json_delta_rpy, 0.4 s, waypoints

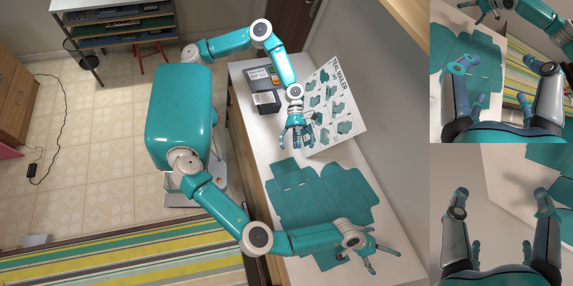R 724 -523 129, 73 -22 -65, 29 96 0, 126, tips 0 -73 123, 72 0 123, 0 72 123, -72 0 123. L 486 -148 222, 4 -91 -42, -22 -42 88, 92, tips 0 53 123, 53 0 123, 0 -53 123, -53 0 123. Base. Camera 165 -542 1014, -1 46 -89, 100 0 -1

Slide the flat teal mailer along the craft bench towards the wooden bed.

{"right": {"position": {"x": 0.0, "y": 0.0, "z": 0.5}, "thumb": {"thumb_x": 0.0, "thumb_y": 0.1, "thumb_z": 0.0}, "index": {"index_x": -0.1, "index_y": 0.0, "index_z": 0.0}, "middle": {"middle_x": 0.0, "middle_y": -0.1, "middle_z": 0.0}, "ring": {"ring_x": 0.1, "ring_y": 0.0, "ring_z": 0.0}}, "left": {"position": {"x": 40.3, "y": -27.4, "z": -60.8}, "rotation": {"roll": 5.4, "pitch": -6.1, "yaw": 18.3}, "thumb": {"thumb_x": 0.0, "thumb_y": -0.5, "thumb_z": 0.6}, "index": {"index_x": 0.5, "index_y": 0.0, "index_z": 0.4}, "middle": {"middle_x": 0.0, "middle_y": -0.5, "middle_z": 0.4}, "ring": {"ring_x": -0.5, "ring_y": 0.0, "ring_z": 0.4}}}
